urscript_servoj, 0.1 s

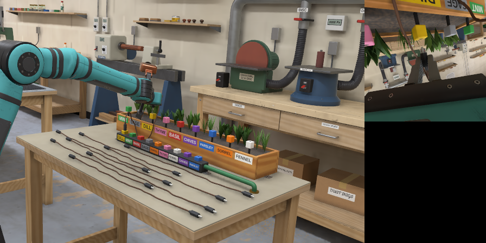R joints 1 19 88 75 25 -84, 1027 68 173, 84 39 -38, -42 91 0, 13. Camera -398 -1068 505, 81 55 -22, 57 -82 6
servoj([0.0248, 0.3364, 1.5417, 1.3124, 0.4415, -1.4745])
rq_move(226)

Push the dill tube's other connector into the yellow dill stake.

servoj([0.0225, 0.3440, 1.5370, 1.3209, 0.4392, -1.4830])
rq_move(255)
